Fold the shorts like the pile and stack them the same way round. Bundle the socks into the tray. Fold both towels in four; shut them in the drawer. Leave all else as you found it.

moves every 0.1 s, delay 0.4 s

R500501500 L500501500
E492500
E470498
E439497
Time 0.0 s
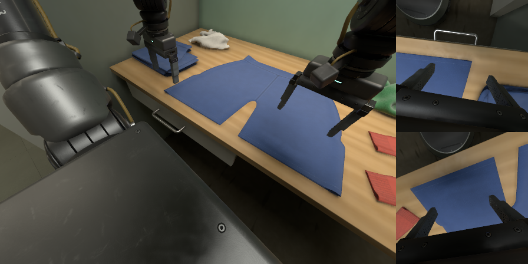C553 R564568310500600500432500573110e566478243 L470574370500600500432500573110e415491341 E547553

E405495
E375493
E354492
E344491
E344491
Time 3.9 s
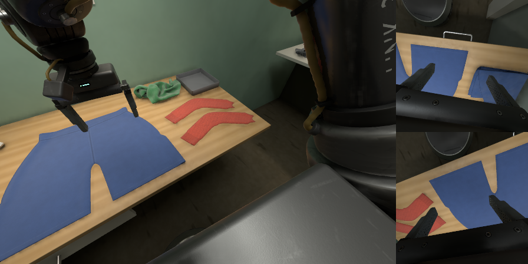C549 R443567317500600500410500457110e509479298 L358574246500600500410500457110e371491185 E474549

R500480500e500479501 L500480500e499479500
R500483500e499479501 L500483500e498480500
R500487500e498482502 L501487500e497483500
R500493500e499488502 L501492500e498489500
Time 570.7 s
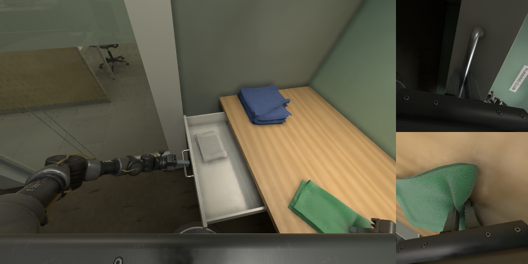C552 R639661260475594524568535436012e648560194 L486687342591537517536407507012e392613298 E500552

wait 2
R500498503500500500500
R499492505501500500500
R499485509502500499500
R499479512503500499500
R499477514503500499500
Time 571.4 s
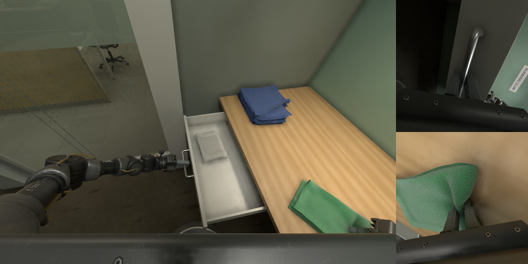C552 R639661261475594523568534436012e648560194 L486687342591537517536407507012e392613298 E500552

R499478516503501499500
R499479518504501499500e499499498
R499480518504501499500e500502500
R500480520504501499500
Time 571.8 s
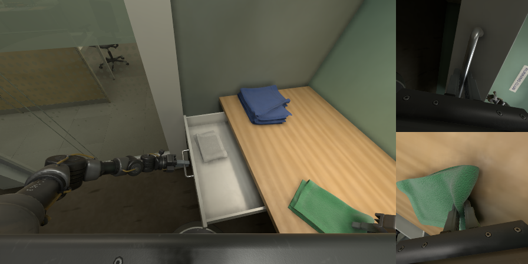C552 R638653265477593527569535437012e648557193 L486687342591537517536407507012e392613298 E500552

R499481521504500499500
R499482521505500499500
R499482522505501499500
R498482522505501499500
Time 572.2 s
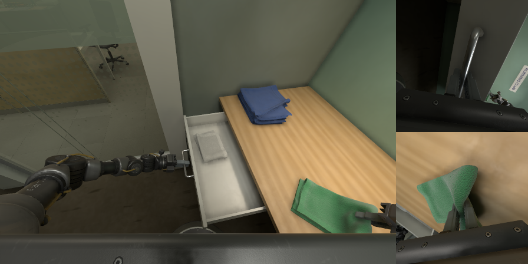C552 R638645272479592532568537437012e648558194 L486688342591537517536407507012e392613298 E500552

R498482522505500500500
R498482522504501501500
R498482522504501501500e505503510
R498482522504501502500
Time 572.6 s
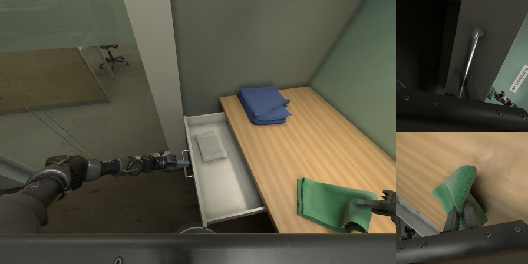C552 R638637281481591538569540439012e649557196 L486688342591537517536407507012e392613298 E500552

R498482522504501502500
R498482522504501502500
R497482522504501502500
R497482523504502502500
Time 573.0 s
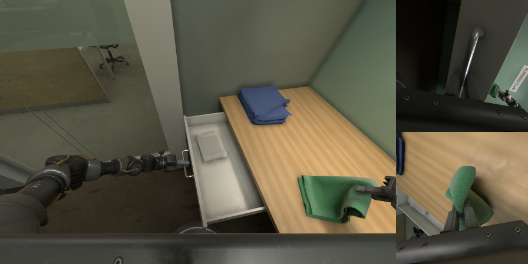C552 R637629290480588543567544441012e651557200 L486687342591537517536407507012e392613298 E500552

R497482523504502502500
R498483523504501502500
R498483522504501502500
R497484522504501502500e505503514
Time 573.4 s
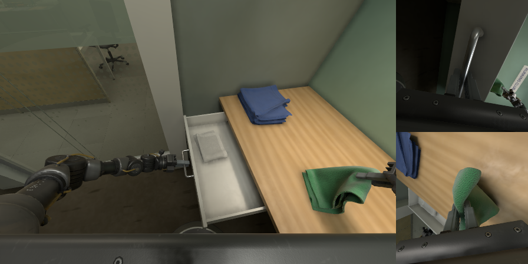C552 R636621299478585548565549442012e652556205 L486687342591537517536407507012e392613298 E500552

R497485522504501502500
R496485522504501502500
R496486521504502502500
R495486521503502500500
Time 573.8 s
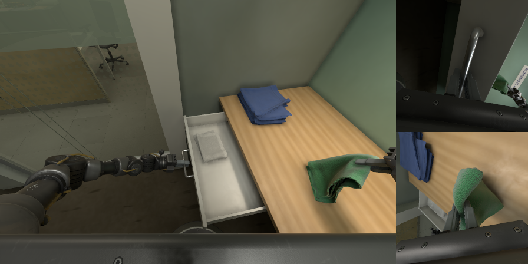C552 R635614307477582552563553443012e654556210 L486687342591537517536407507012e391613298 E500552

R494487521501503498500
R492488520500503497500
R489488520499503497500
R487488519499503497500
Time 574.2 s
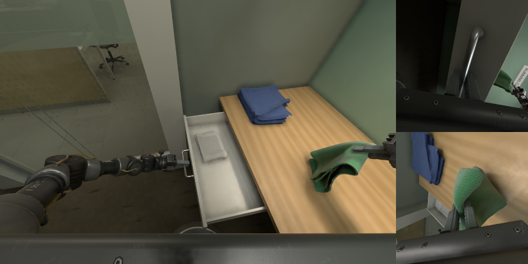C552 R634608316477579556560557444012e656555216 L485687342591537517536407507012e391613298 E500552

R485489518499503497500
R483489517499504497500
R481489517499504497500
R479490517499503497500
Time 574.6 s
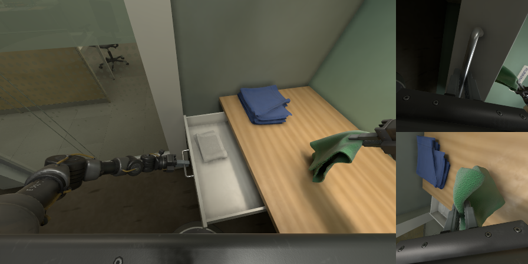C552 R630602324483581556560554441012e658554227 L485687342591537517537407507012e391613298 E500552

R478491516499503497500
R477491516499503496500
R476491516499504496500
R475492516499503497500
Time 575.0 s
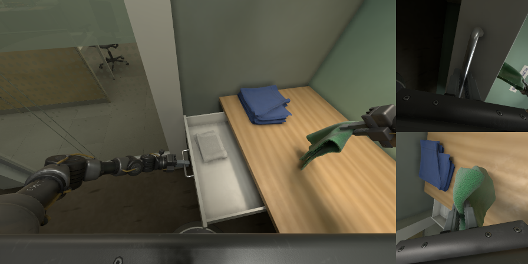C552 R622598331489582556560551438012e658552240 L486687342591537517537407507012e391613298 E500552

R475493514499503497500e490484539
R479494512499503497500
R485495509
R492499504499501499500
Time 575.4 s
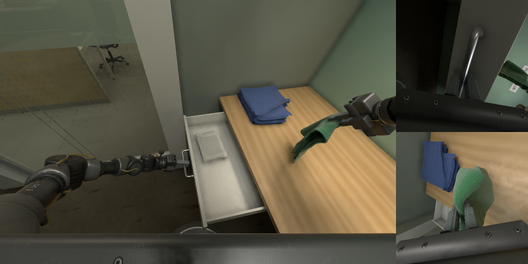C552 R613594337495583555559547434012e656548257 L486687342591537517537407507012e391613298 E500552

R498500501
Re500495499
hold
hold
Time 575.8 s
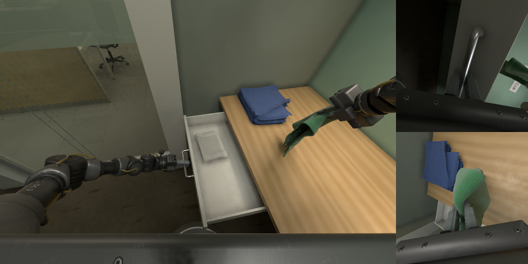C552 R606592341499584555558545432012e653544267 L486687342591537517537407507012e392613298 E500552

hold
hold
hold
hold
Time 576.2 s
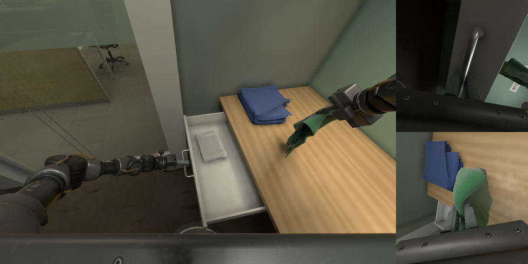C552 R606591341499584554558545432012e653542267 L486687342591537517537407507012e391613298 E500552

hold
hold
hold
hold
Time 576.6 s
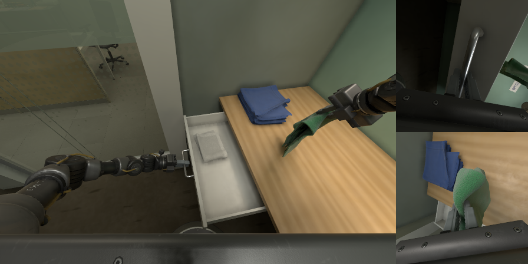C552 R606592341499584554558545432012e653542267 L485687342591537517537407507012e391613298 E500552

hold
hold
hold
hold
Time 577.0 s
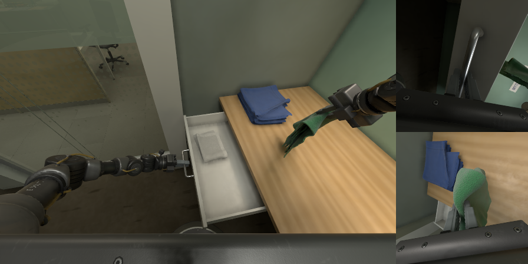C552 R606592341499584554558545432012e653542267 L486687342591537517537407507012e391613298 E500552

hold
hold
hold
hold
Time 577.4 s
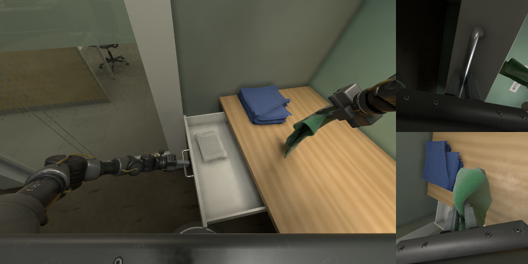C552 R606592341499584554558545432012e653542267 L486687342591537517537407507012e391613298 E500552

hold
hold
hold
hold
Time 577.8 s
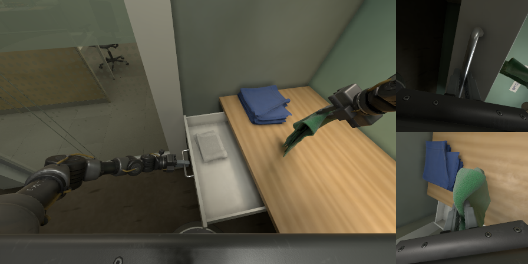C552 R606592341499584554558545432012e653542267 L486687342591537517537407507012e391613298 E500552

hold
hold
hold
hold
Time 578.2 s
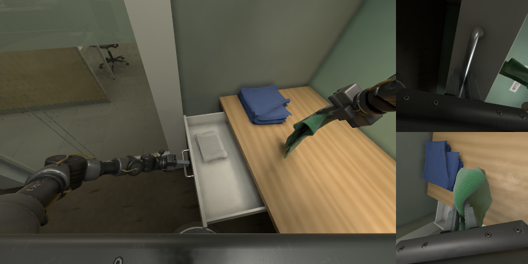C552 R606592341499584554558545432012e653542267 L486687342591537517537407507012e391613298 E500552

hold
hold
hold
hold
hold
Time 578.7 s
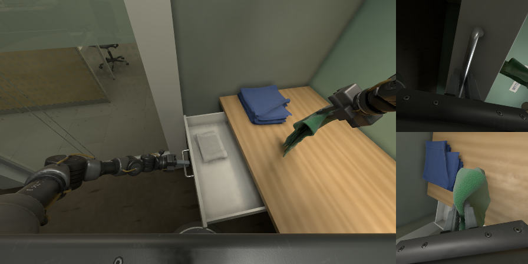C552 R606592341499584554558545432012e653542267 L486687342591537517537407507012e391613298 E500552

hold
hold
R499501501
R493500502499501500500
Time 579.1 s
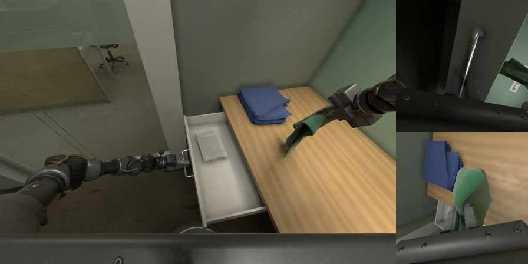C552 R606592341499584554558545432012e653542267 L486687342591537517537407507012e391613298 E500552

R486499504498502501500e492488516
R476497506497503502500e488480523
R469497508496504503500e483475529
R466497508495504503500e479471531
R466497509495504503500e476468529
R467498508495504502500e474466527
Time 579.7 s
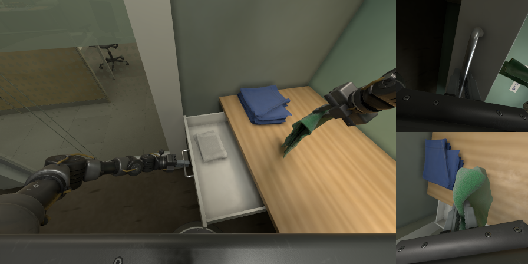C552 R601591343499585553556544430012e650538273 L485687342591537517537407507012e391613298 E500552

R467499508495504502500e473467525
R467499507496504503500e471468522
R467500507496504503500e470468519
R467500507495504503500e469472519
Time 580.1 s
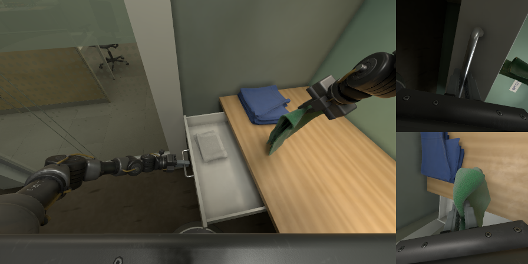C552 R588589346499588547550541424011e640526285 L486687342591537517537407507012e391613298 E500552

R467500507495504503500e470480520
R467500507496504503500e472487520
R467502506496504503500
R465502506497505503500
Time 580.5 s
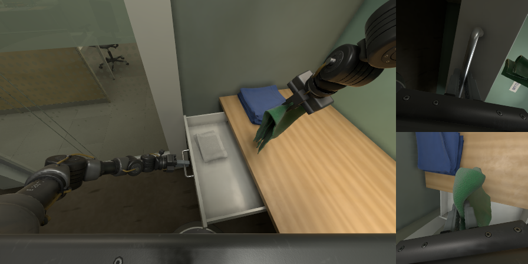C552 R574589349498591541544538419011e628513294 L486687342591537517537407507012e392613298 E500552

R463503506497505503500
R460503506498504502500
R460505506498504502500
R460506506498505503500e464497519
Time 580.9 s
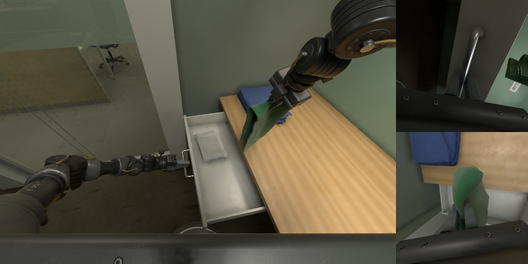C552 R561589352497593537538535414011e616509302 L486687342591537517537407507012e391613298 E500552

R461507505498505503500e465498517
R463508505498505502500e466500515
R467509505498504502500e470504514
R472510505498505502500
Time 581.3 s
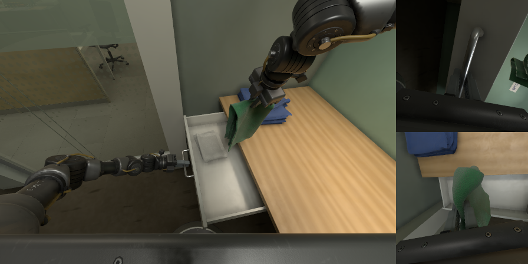C552 R545591354496594534531533411011e602508311 L486687342591537517537407507012e392613298 E500552

R478511505498505503500
R484514504
R489517504499502502500
R491524503500502501500
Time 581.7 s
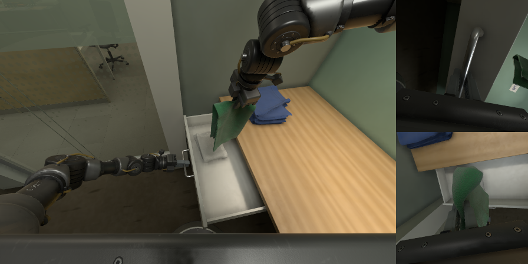C552 R531594356495595531524532408011e589509317 L486687342591537517537407507012e392613298 E500552

R492530503500502501500
R493536502500502500500
R495538502
R497534501500501500500
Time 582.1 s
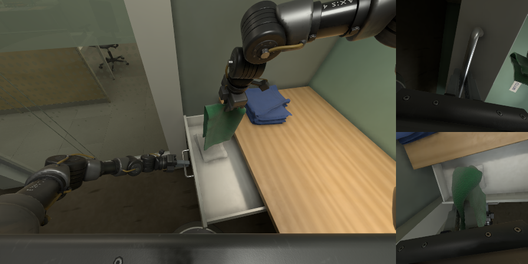C552 R525601358494595530520531407011e584514321 L486687342591537517537407507012e392613298 E500552

R499526501500501501500
R500515500
hold
hold
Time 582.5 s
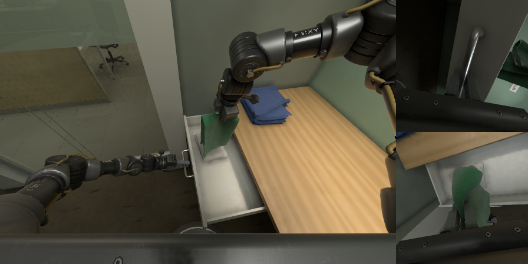C552 R523615358495595530518530406011e581524325 L486687342591537517537407507012e392613298 E500552

hold
hold
hold
hold
